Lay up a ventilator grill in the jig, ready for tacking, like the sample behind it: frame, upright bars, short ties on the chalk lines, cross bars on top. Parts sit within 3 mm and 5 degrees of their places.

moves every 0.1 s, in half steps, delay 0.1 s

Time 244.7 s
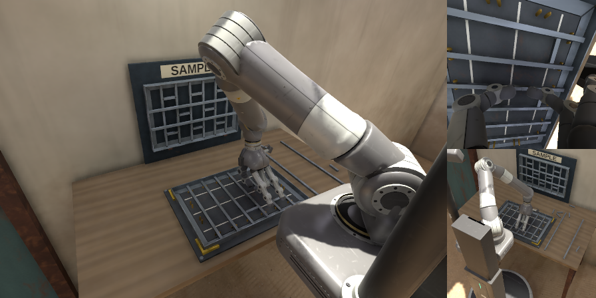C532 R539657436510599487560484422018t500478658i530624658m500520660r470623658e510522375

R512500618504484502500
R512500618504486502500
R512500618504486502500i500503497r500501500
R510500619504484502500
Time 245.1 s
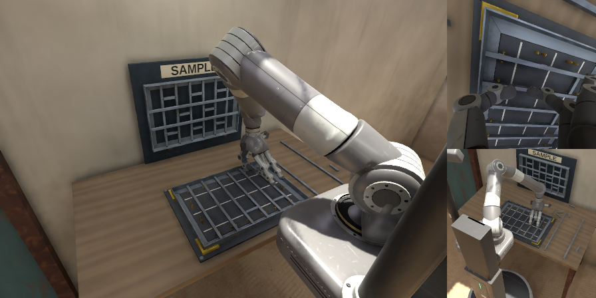C532 R542657462510599489569485429018t500478658i530621660m500520660r470625657e515530392

R510500619502484503500
R512500618502484503500
R512502618504484502500
R509502618504484502500i500504496
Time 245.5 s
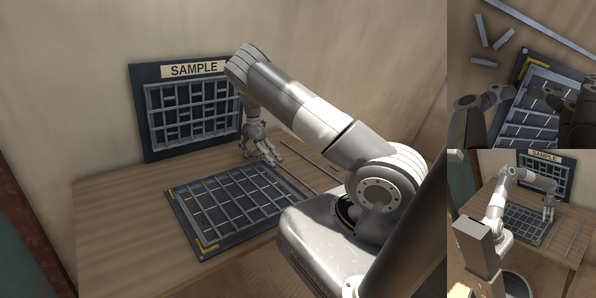C532 R545657489511599491578486439018t500478658i530622660m500520660r470625657e524541409

R509504611504486502500
R510510596504488502500
R506516572502490503500i500503497
R502520544502494503500
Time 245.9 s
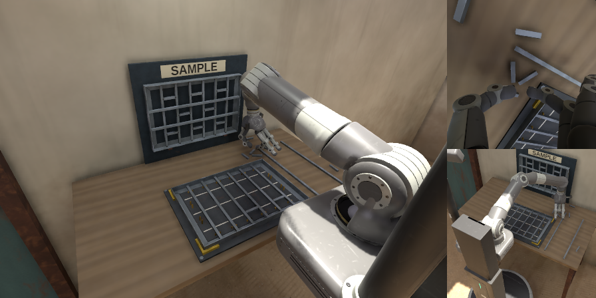C532 R547659510511599492583487446018t500478658i530622660m500520660r470625657e537555423

R500516522
R498506508
Ri500503497
hold
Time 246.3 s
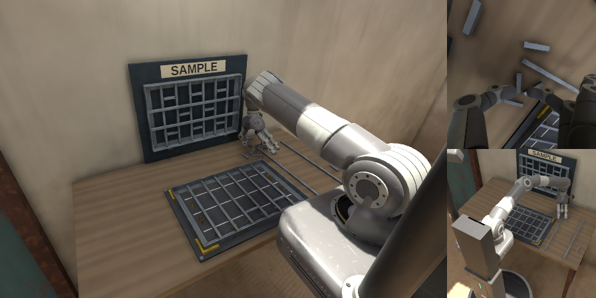C532 R547661513510599493584488447018t500478658i530621660m500520660r470625657e539559425

hold
Ri500503497
R499504498
R497516499
R496530498i500503497
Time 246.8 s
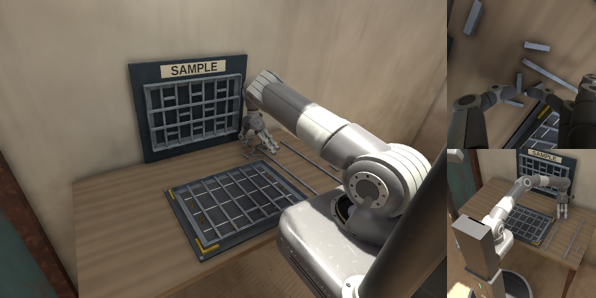C532 R547661513510599494584489447018t500478658i530619662m500520660r470625657e539559425

R497532499
R498526501503498501500i500503497
R500518500i500507494
R501514497500500500500
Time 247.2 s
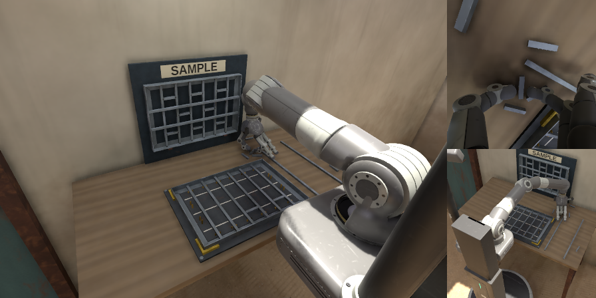C532 R547668513509599494584489447018t500478658i530617663m500520660r470625657e539562425

R500508500
hold
Rt500499501
hold
Rt500503501m500496500
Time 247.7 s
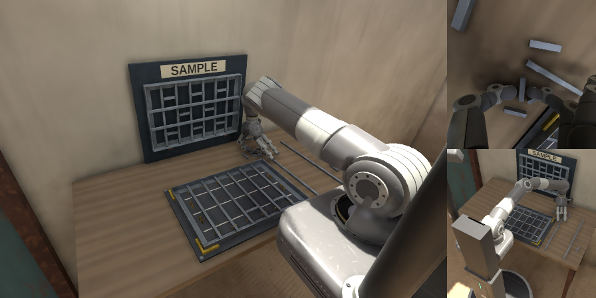C532 R546669513509599495584489447017t500479657i530625657m500520660r470625657e539563425

Rm500495500
Rt500504501m500495500
Rt500503501m500495500
Rt500503501m500495500
Rt500503501m500498500
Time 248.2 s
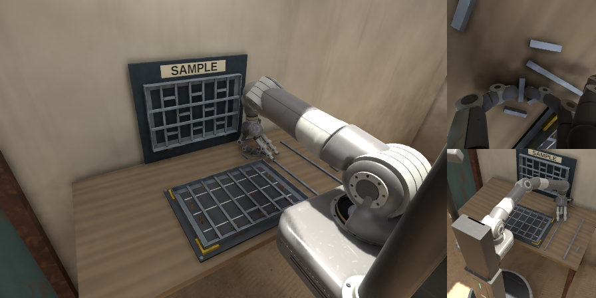C532 R546669513509599495584489447007t500483657i530625657m500514661r470625657e539563425

Rt500501499i500499500m500495497
Rt500506496i500496503m500486491r500496503
Rt500511492i500493506m500478485r500493506
Rt500513492i500492506m500478485r500492507
Rt500514492i500492506m500478486r500492506
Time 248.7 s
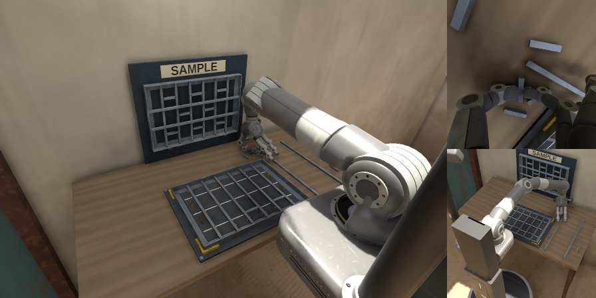C532 R546669513509599494584489447004t500484656i530620661m500511659r470620661e539563425

Ri500492506r500492506
Ri500492505r500492506
Ri500492505r500492505
Ri500492505r500492505
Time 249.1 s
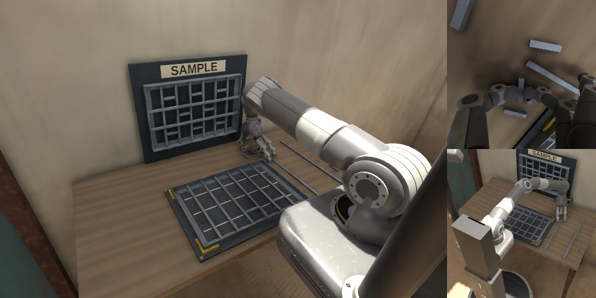C532 R546669513509599494584489447003t500484656i530610668m500511659r470611668e539563425

R502500499i500492505r500496502
R502484499i500492505r500495503
R500464496i500492504r500495503
R492436477502502499500
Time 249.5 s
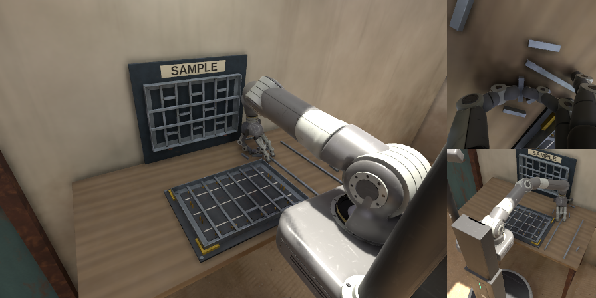C532 R547667513509599494584489447003t500485657i530601674m500511659r470604672e538560425

R485424450501506497500
R476440423502510496500i500497501
R470468402502512496500e427430421
R468488395501512494500
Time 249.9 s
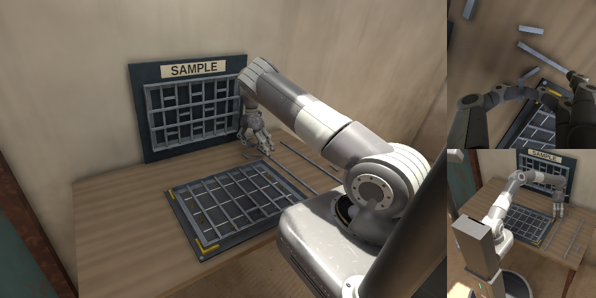C532 R543654500510599496581489442003t500485657i530596676m500511659r470600674e525542411

R467496393501512494500
R467500393501512494500
R468500392501512494500
R467500393501512494500
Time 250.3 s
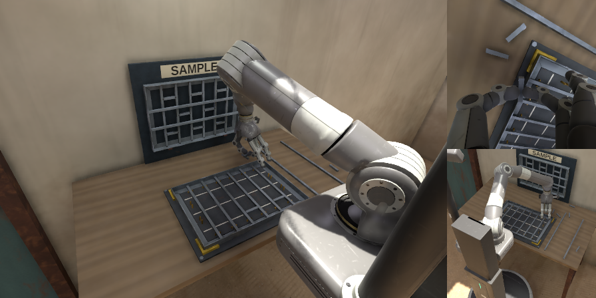C532 R535653477513599497575488435003t500485657i530595676m500511659r470600674e513533392

R467500393500512493500
R467500393500512493500
R467500393501512494500
R468500395501512494500
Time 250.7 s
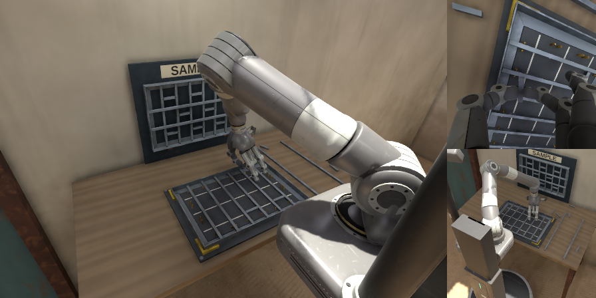C532 R528653453517599498568487428003t500485657i530595676m500511659r470600674e505527371

R468500395500512496500
R468500395500512496500
R468500395501514494500
R467502393501512494500
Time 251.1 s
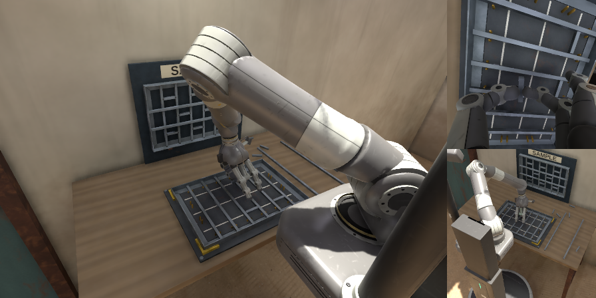C532 R521653429520598497560486422003t500485657i530595676m500511659r470600674e501525350

R467502393498512494500
R468502395498512494500
R468508399500512496500
R474518412500510496500
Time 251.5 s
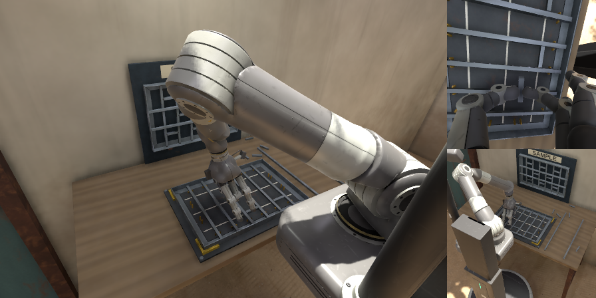C532 R513653405523597496552484416003t500485657i530595676m500511659r470600674e502525328

R479528430500508496500
R487532458
R493528481500502500500
R498516497
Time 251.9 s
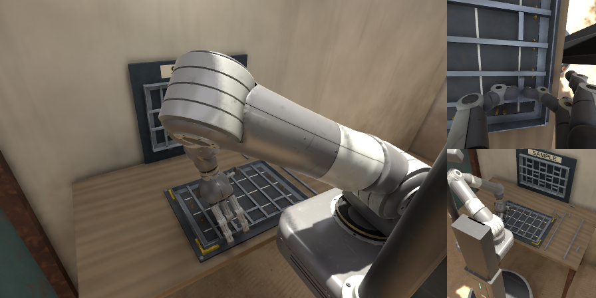C532 R509659392526597496547484413003t500485657i530595676m500511659r470600674e501529320

R500504500498500501500
hold
Rt500514491m500478487
R500500500
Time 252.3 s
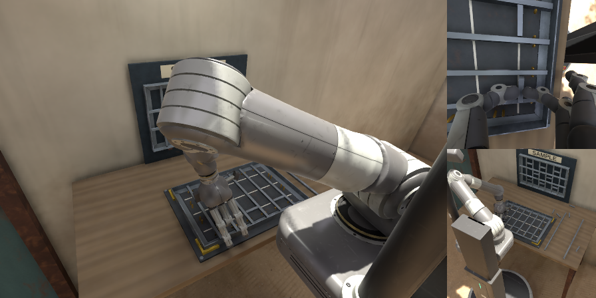C532 R509661392525597495547483413003t500485657i530595676m500511659r470600674e500530320

R500504500
R498508501498500501500
R498510501
R498512501
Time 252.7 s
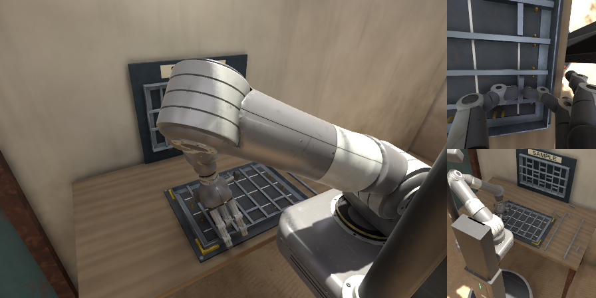C532 R509662392525597494547483413003t500485657i530595676m500511660r470600674e500530322

R499510498498500504500
R499508498495500510500
R500506500491500515500
R501506502490500518500
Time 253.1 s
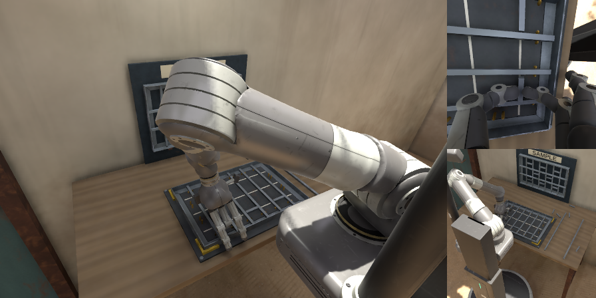C532 R508664391520598492548483414003t500485657i530595676m500511660r470600674e500528327

R504508502490500518500
R504506502491500515500
R503504501
hold
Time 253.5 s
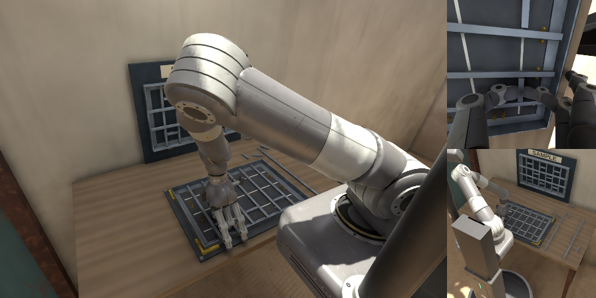C532 R509666392508598485550483415003t500485657i530595676m500511660r470600674e501525336

hold
hold
R501500502
hold
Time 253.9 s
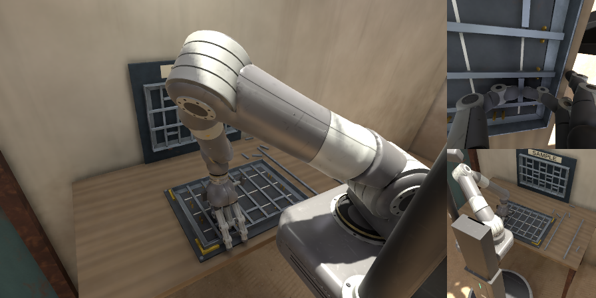C532 R509666392508598485550483415003t500485657i530595676m500511660r470600674e501525336

Rt500511493m500483490
Rt500504498m500494497
Rt500499500m500501500
Rt500498500m500502500
Rt500496500m500503500
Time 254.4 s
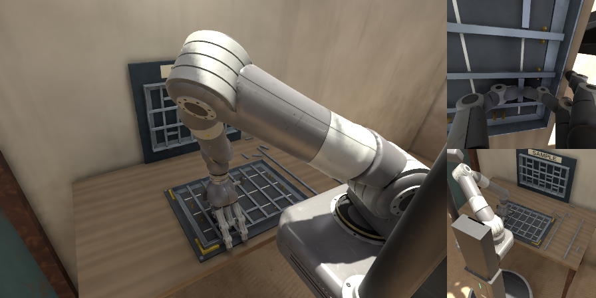C532 R509666392508598485550483415005t500484657i530595676m500513660r470600674e501525336

Rt500496500m500503499
Rt500496500
Rt500496501
hold
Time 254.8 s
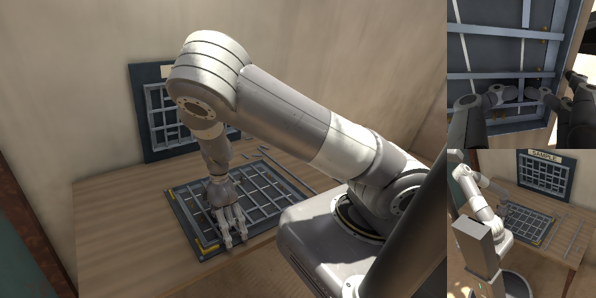C532 R509666392508598485550483415012t500480656i530595676m500516659r470600674e501525336

Rt500497501
R500502500
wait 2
R504484502t500496501i500509496m500503500r500507496
R512466507500498500500t500495502i500519490r500514491
R541458526500488500500t500499501i500520489r500518488
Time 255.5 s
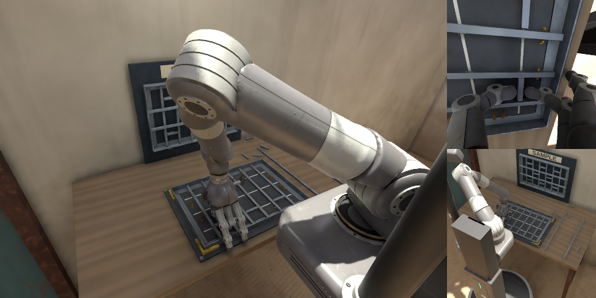C532 R509663392508599485550483415017t500477657i530599674m500517659r470603673e503522335

R569460548501478502500t500501501i500516489m500502501r500516488
R585476562501474502500t500502500i500512491
R593492564503472501500t500502500i500509492r500506495
R593498564503470501500i500507494
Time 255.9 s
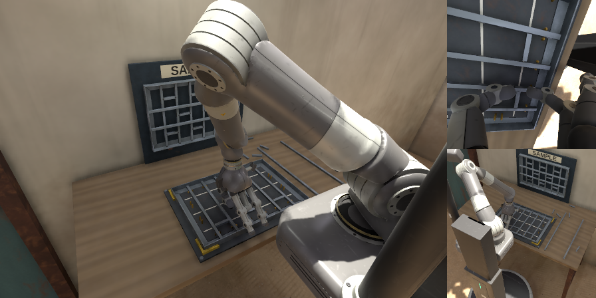C532 R525657403509599487564485425019t500477658i530620661m500519660r470619662e507515348

R593498564503470501500
R594500565502472499500r500503497
R594500565503472501500i500505496r500502498
R593500564503472501500r500502498
